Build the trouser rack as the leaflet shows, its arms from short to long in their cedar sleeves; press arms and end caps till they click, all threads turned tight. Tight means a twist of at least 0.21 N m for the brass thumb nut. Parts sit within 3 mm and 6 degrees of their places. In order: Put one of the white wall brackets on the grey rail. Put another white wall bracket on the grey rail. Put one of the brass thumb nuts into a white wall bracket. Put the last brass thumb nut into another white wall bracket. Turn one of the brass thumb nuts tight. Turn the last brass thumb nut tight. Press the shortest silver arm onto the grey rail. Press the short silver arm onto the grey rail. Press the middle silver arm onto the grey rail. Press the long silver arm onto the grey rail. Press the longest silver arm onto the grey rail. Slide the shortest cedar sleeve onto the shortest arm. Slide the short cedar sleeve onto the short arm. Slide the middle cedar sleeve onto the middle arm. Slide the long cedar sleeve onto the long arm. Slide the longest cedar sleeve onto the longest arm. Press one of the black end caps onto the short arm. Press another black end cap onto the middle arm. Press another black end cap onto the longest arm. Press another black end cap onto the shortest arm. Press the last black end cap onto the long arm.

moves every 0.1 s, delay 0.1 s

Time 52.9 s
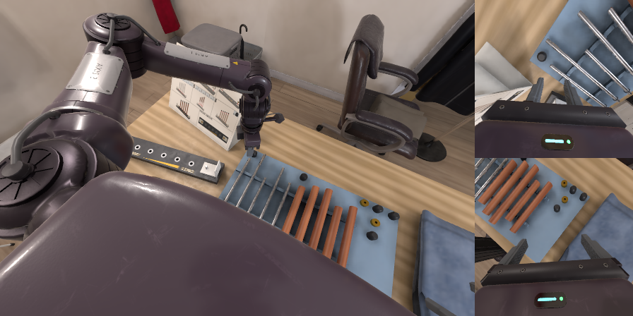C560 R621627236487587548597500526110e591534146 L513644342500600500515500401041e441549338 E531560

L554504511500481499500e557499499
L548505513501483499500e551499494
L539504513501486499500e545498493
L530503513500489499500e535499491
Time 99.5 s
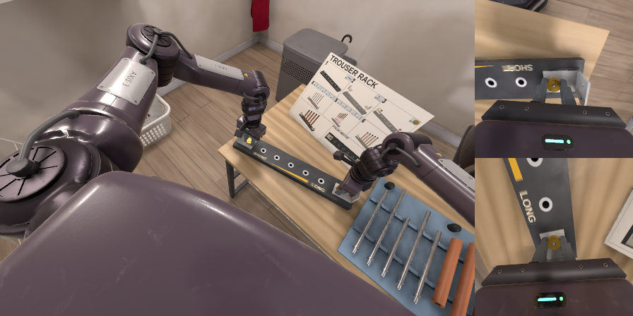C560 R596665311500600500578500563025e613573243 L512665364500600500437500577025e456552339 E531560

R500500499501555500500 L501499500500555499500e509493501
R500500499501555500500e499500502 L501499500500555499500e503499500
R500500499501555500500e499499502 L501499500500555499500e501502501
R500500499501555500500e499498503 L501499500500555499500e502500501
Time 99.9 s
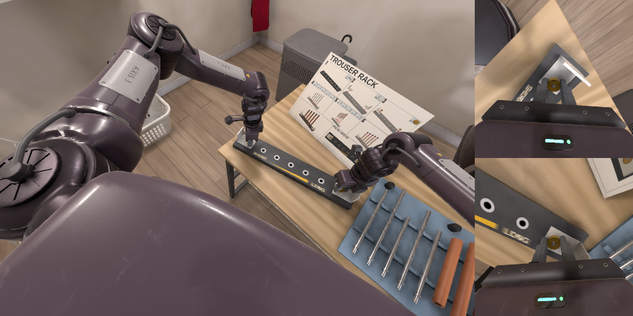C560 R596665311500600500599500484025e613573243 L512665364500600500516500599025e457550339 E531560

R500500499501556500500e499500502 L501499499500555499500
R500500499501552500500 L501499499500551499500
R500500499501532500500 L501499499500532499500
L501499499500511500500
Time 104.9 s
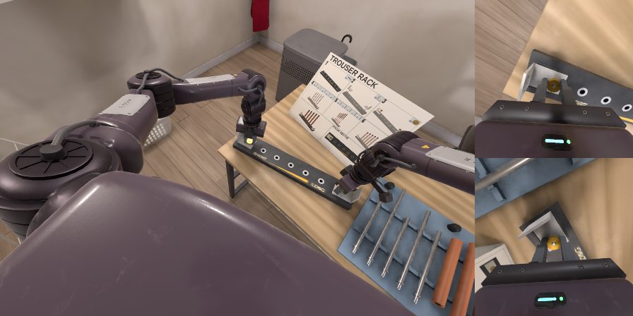C560 R596665311501600500407500463025e612551252 L512665364500600500590500457025e448574334 E531560

R500500499500547500500 L500499499500557500500
R500500499501547500500 L500499499500557500500
R500500499501548500500 L500499499500557500500
R500500499500548500500 L500499499500557499500
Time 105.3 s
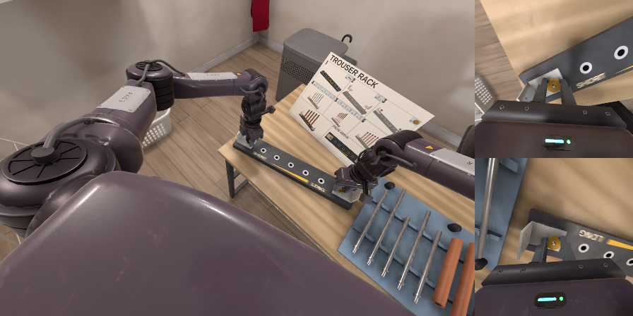C560 R596665311500600500403500525025e613555250 L512665364500600500535500406025e449570335 E531560

R500500499500547500500 L500499499500557499500e505488503
R500500499501547500500 L500499500500557500500
R500500499501547500500 L500499500500557500500
R500500499500548500500 L500499500501557500500
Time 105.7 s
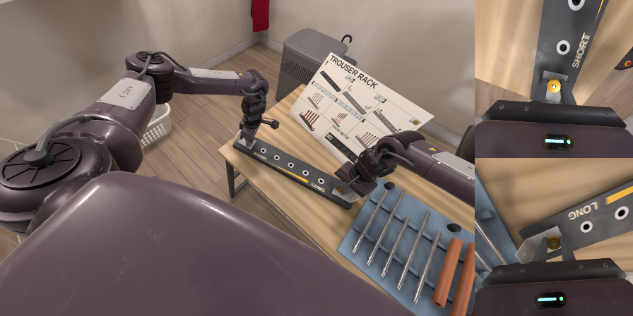C560 R596665311500600500452500588025e614562247 L512665364500600500441500419025e451564337 E531560

R500500499500548500500e498509500 L500499500501558499500
R500500499501547500500 L500499500500557499500
R500500499501544500500 L500499501500553500500e510487502
R500500499500527500500 L500499501501533499500
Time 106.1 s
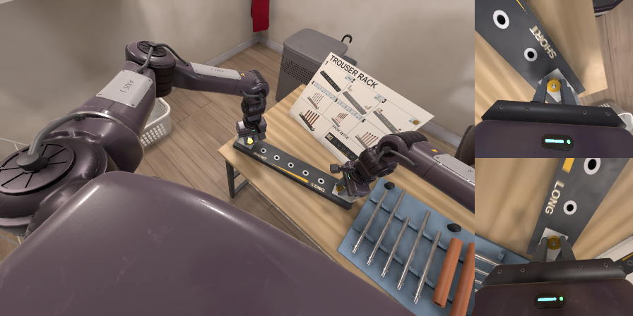C560 R596665311500600500514500599025e614565246 L512665364500600500402500483025e452561338 E531560

R500500499500509500500 L501499501501511499500
hold
hold
R500500499501514500500 L501499501501514500500
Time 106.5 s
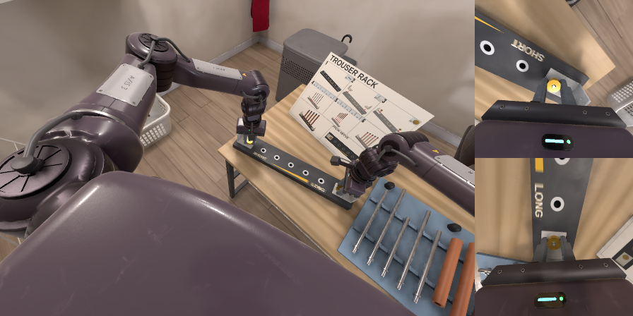C560 R596665311500600500538500593025e614567245 L512665364500600500401500512025e453558338 E531560

R500500499501528500500 L501499501501528499500
R500500499500532500500 L501499501501532499500
R500500499500532500500 L501499501501532499500
R500500499501533500500 L501499501501532499500
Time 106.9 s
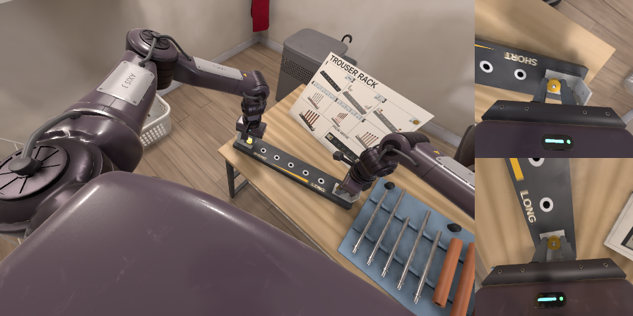C560 R596665311500600500570500571025e614570244 L512665364500600500413500550025e454555339 E531560

R500500499501533500500 L501499500501532499500
R500500499500533500500e498504500 L501499500500533499500
R500500499500532500500 L501499500500533499500
R500500499500533500500 L501499500500533499500
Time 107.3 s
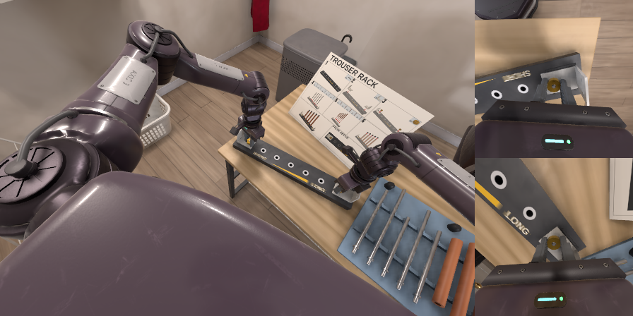C560 R596665311500600500596500529025e613572243 L511665364500600500447500585025e456552339 E531560

R500500499500532500500 L501499500501531499500
R500500499500521500500 L501499500501520499500
L501499500500509500500
hold
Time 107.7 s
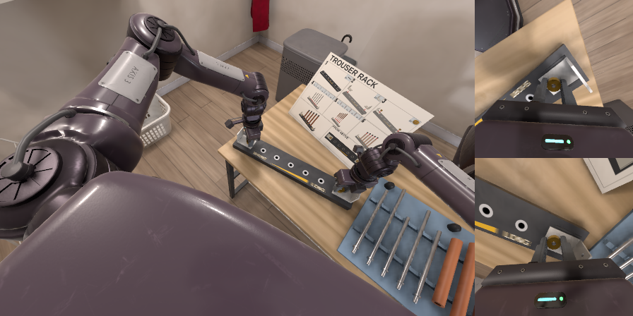C560 R596665311500600500600500496026e613574243 L512665364501600500478500598026e456550339 E531560

hold
R500500500501502500515 L500499499500501500515
hold
hold
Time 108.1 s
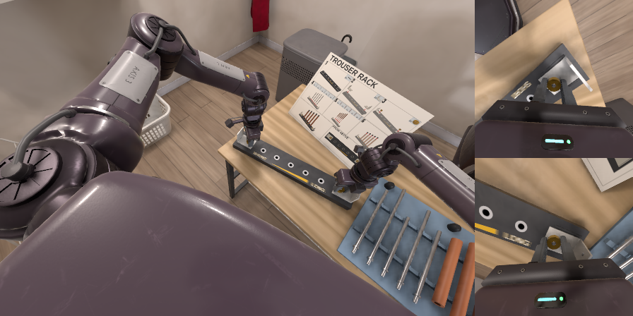C560 R596665311500600500600500494026e613574242 L512665364500600500480500598026e457550339 E531560

R500500499500501500500
hold
hold
hold
hold
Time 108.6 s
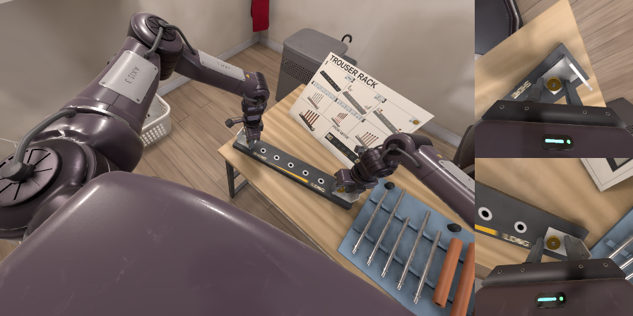C560 R596665310500600500600500493041e613574242 L512665364500600500481500598041e457550339 E531560

hold
hold
R498499500 L499499500
L498499500
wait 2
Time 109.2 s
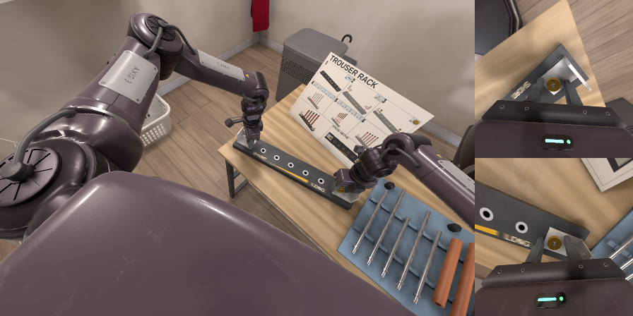C560 R596665311500600500600500493041e613574242 L511665364500600500481501598041e457550339 E531560

hold
R500493499e501492504 L500493499
R500485499e503485506 L500486498500499500500
R500475497499500500500e505477506 L500480497500493500500
R501468494497501500487e505472506 L498478495500486500500
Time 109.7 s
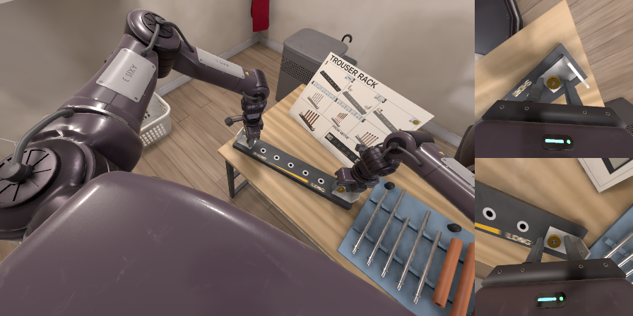C560 R596662311500600500600500493041e614571243 L512662364500600500480500598041e456549339 E531560

R503467490496504500500e504470507 L496477490500475501500
R505472487495507501500e503473505 L493477483499465502500
R507479486495509501500e502479503 L488478478498460503500
R509485486495511501500e502483500 L482480477496458504500
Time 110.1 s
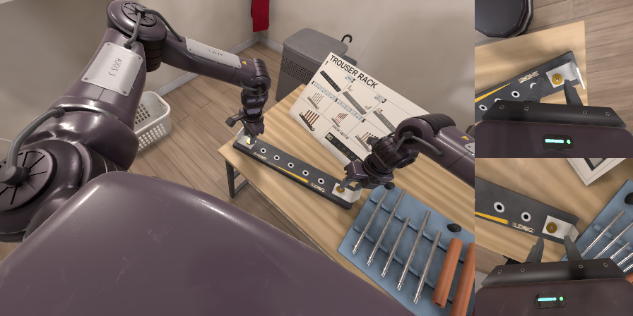C560 R598649307500600495599500487041e617558243 L510653360499600499446501584041e450546339 E531560

R514490480494515502500e503484499 L476483477494457504500
R520494473492519503500e504483493 L471485478493457504500
R528502464490521504500e504484491 L467485480493458503500
R533509456490521505500 L464487481493458502500
